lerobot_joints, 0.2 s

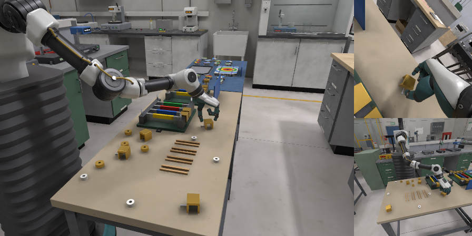R joints 18 40 62 14 -55 40, 461 -631 898, 0 0 -100, 64 -77 0, 30, tips 15 15 124, 15 78 126, 6 43 74, -10 40 66, -21 39 59. Torso joints 459. Base. Camera -467 -1042 1381, 77 48 -43, 52 -85 -1
{"j1.pos": 18.0, "j2.pos": 39.7, "j3.pos": 61.6, "j4.pos": 14.2, "j5.pos": -55.5, "j6.pos": 40.3, "grip.pos": 32, "thumb_x.pos": 15.0, "thumb_y.pos": 15.3, "thumb_z.pos": 124.4, "index_x.pos": 15.4, "index_y.pos": 78.0, "index_z.pos": 125.7, "middle_x.pos": 6.4, "middle_y.pos": 43.3, "middle_z.pos": 73.9, "ring_x.pos": -9.8, "ring_y.pos": 40.2, "ring_z.pos": 65.8, "little_x.pos": -21.5, "little_y.pos": 38.9, "little_z.pos": 59.1, "t1.pos": 459.0, "forward.pos": 0.0, "left.pos": 0.0, "turn_left.pos": 0.0}

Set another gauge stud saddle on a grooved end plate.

{"j1.pos": 18.6, "j2.pos": 38.8, "j3.pos": 59.1, "j4.pos": 13.4, "j5.pos": -53.5, "j6.pos": 39.8, "grip.pos": 32, "thumb_x.pos": 15.1, "thumb_y.pos": 15.0, "thumb_z.pos": 124.4, "index_x.pos": 15.4, "index_y.pos": 78.2, "index_z.pos": 125.7, "middle_x.pos": 5.7, "middle_y.pos": 43.1, "middle_z.pos": 73.7, "ring_x.pos": -9.9, "ring_y.pos": 40.5, "ring_z.pos": 65.6, "little_x.pos": -20.9, "little_y.pos": 38.9, "little_z.pos": 58.8, "t1.pos": 459.0, "forward.pos": 0.1, "left.pos": 0.0, "turn_left.pos": 0.0}
